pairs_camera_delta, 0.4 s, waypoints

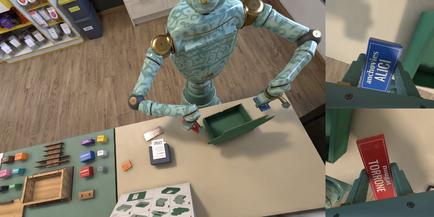R 174 101 984, 18 39 90, -63 75 -20, 39. L 576 -27 938, 18 38 91, -93 38 3, 50. Base. Camera 1061, -19 -39 -90

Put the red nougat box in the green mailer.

R: position x=+156 y=-18 z=-41 rotation rx=+4.7 ry=+10.9 rz=+24.2 grip=-2 | L: position x=+0 y=+0 z=+0 rotation rx=-0.1 ry=-0.1 rz=-0.1 grip=-4 | base forward=+0 left=+0 turn_left=+0.0
